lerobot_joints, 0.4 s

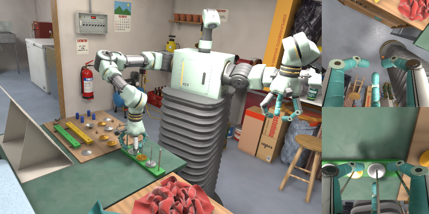R joints 95 23 -113 103 -114 81 11, 468 -83 855, 0 0 -100, -69 -72 0, 57, tips 0 -36 138, 32 19 138, -31 19 138. L joints 148 78 -120 119 -121 139 -63, 324 421 1118, 0 0 -100, 64 -77 0, 31, tips 0 23 132, 20 -12 133, -20 -12 133. Torso joints 356. Base. Camera 1163 464 1410, -80 -49 -36, -54 84 8
{"right_j1.pos": 94.6, "right_j2.pos": 22.7, "right_j3.pos": -113.1, "right_j4.pos": 103.2, "right_j5.pos": -114.2, "right_j6.pos": 80.8, "right_j7.pos": 10.5, "right_grip.pos": 40, "right_thumb_x.pos": 0.0, "right_thumb_y.pos": -35.9, "right_thumb_z.pos": 138.1, "right_index_x.pos": 31.8, "right_index_y.pos": 18.7, "right_index_z.pos": 137.8, "right_middle_x.pos": -31.5, "right_middle_y.pos": 18.8, "right_middle_z.pos": 137.7, "left_j1.pos": 148.3, "left_j2.pos": 78.2, "left_j3.pos": -120.1, "left_j4.pos": 118.8, "left_j5.pos": -120.8, "left_j6.pos": 139.4, "left_j7.pos": -62.7, "left_grip.pos": 22, "left_thumb_x.pos": 0.0, "left_thumb_y.pos": 23.2, "left_thumb_z.pos": 132.4, "left_index_x.pos": 20.3, "left_index_y.pos": -11.6, "left_index_z.pos": 133.1, "left_middle_x.pos": -20.3, "left_middle_y.pos": -11.6, "left_middle_z.pos": 133.1, "t1.pos": 356.0, "forward.pos": 0.0, "left.pos": 0.0, "turn_left.pos": 0.0}

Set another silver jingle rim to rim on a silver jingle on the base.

{"right_j1.pos": 105.2, "right_j2.pos": 24.1, "right_j3.pos": -109.7, "right_j4.pos": 105.2, "right_j5.pos": -105.8, "right_j6.pos": 87.9, "right_j7.pos": 5.1, "right_grip.pos": 38, "right_thumb_x.pos": 0.0, "right_thumb_y.pos": -34.6, "right_thumb_z.pos": 136.0, "right_index_x.pos": 29.8, "right_index_y.pos": 17.2, "right_index_z.pos": 135.3, "right_middle_x.pos": -29.5, "right_middle_y.pos": 17.3, "right_middle_z.pos": 135.2, "left_j1.pos": 148.9, "left_j2.pos": 77.9, "left_j3.pos": -120.1, "left_j4.pos": 118.3, "left_j5.pos": -120.9, "left_j6.pos": 140.2, "left_j7.pos": -63.3, "left_grip.pos": 22, "left_thumb_x.pos": 0.0, "left_thumb_y.pos": 23.0, "left_thumb_z.pos": 132.3, "left_index_x.pos": 20.3, "left_index_y.pos": -11.6, "left_index_z.pos": 133.1, "left_middle_x.pos": -20.3, "left_middle_y.pos": -11.6, "left_middle_z.pos": 133.2, "t1.pos": 351.5, "forward.pos": 0.0, "left.pos": 0.1, "turn_left.pos": 0.0}
